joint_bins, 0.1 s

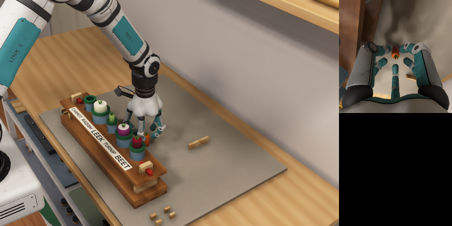R joints -14 38 106 2 33 40, 573 137 919, 4 3 -100, 88 -47 2, 43, tips 0 -29 147, 28 -9 147, 17 23 147, -18 25 146, -28 -9 146. Torso joints 754. Base. Camera 9 -740 1729, 49 65 -58, 82 -58 4

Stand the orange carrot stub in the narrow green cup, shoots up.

128 130 128 128 127 129 56 128 129 128 127 128 128 128 127 128 129 127 128 130 128 128 128 128 128 128
